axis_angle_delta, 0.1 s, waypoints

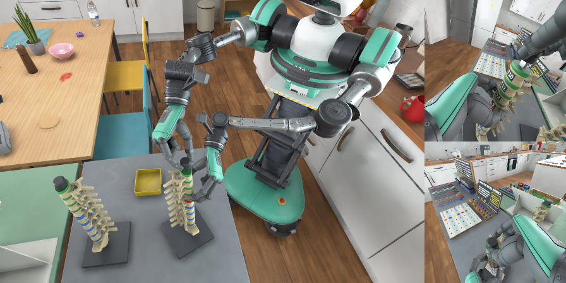R 710 -52 1136, 9 58 -81, 99 -15 0, 9, tips 14 29 124, 16 62 125, 6 45 63, -10 42 57, -22 41 51. L 704 -45 1005, 77 -29 -56, -35 -94 -1, 36, tips 16 -21 124, 24 -72 125, 6 -71 125, -10 -42 57, -22 -41 52. Base. Camera 983 212 1621, -56 -38 -74, -59 80 4

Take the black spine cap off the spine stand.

right position: 0.1 -0.1 0.1; rotation: -0.22 0.79 0.58 0.3; gripper: 0.0; thumb: 0.5 3.2 -1.4; index: 0.5 -3.2 -1.6; middle: 0.0 0.0 0.0; ring: 0.0 0.2 -0.1; little: 0.0 0.1 -0.1
left position: 0.0 0.0 -0.8; rotation: 0.00 1.00 0.09 0.6; gripper: 2.1; thumb: 0.2 -3.4 -1.2; index: -0.2 1.9 -0.5; middle: -0.1 1.7 -0.6; ring: 0.0 -0.2 -0.1; little: 0.1 0.1 0.1
base: 0.0 0.0 0.0
